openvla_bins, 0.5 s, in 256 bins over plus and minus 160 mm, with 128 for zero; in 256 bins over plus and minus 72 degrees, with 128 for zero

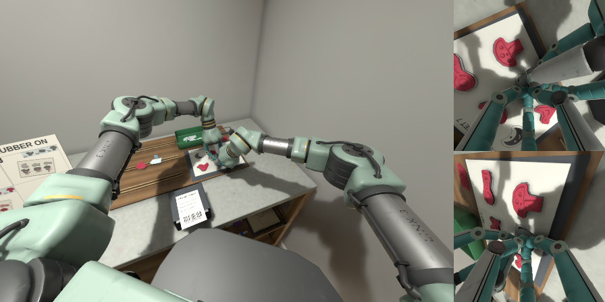R -23 56 697, -32 38 87, -8 90 -42, 0, tips 0 -11 148, 4 -1 143, -9 -2 144. L -44 33 709, 20 90 39, 37 30 -88, 0, tips 0 4 146, 4 -6 146, -5 -6 146. Base. Camera 538, 0 -74 -67

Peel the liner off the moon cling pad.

128 126 127 128 128 128 37 128 145 115 108 116 110 148 116 109 130 125 122 130 123 133 58 128 128 128 128 128 128 128 128 128 128 128 128
